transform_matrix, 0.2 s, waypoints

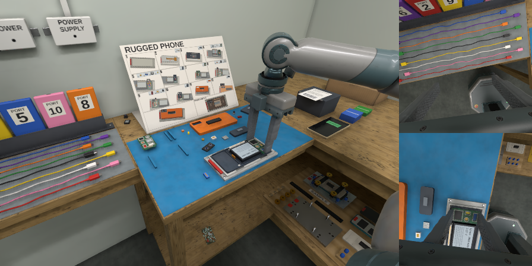R 462 -421 32, 0 0 -100, -100 -7 0, 59. L 554 248 227, 0 0 -100, 0 -100 0, 128. Base. Head -28 34. Camera 132 -43 383, 73 -39 -56, -47 -88 0
right matrix: 0.067 -0.998 -0.003 0.462 -0.998 -0.067 0.002 -0.421 -0.002 0.003 -1.000 0.032; gripper: 0.059
left matrix: 1.000 0.001 -0.003 0.554 0.001 -1.000 0.002 0.248 -0.003 -0.002 -1.000 0.227; gripper: 0.128
base: 0.000 0.000 0.000
head: -0.488 0.594

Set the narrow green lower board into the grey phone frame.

right matrix: 0.067 -0.998 -0.003 0.462 -0.998 -0.067 0.010 -0.422 -0.010 0.003 -1.000 0.031; gripper: 0.055
left matrix: 1.000 0.001 -0.001 0.554 0.001 -1.000 0.001 0.248 -0.001 -0.001 -1.000 0.227
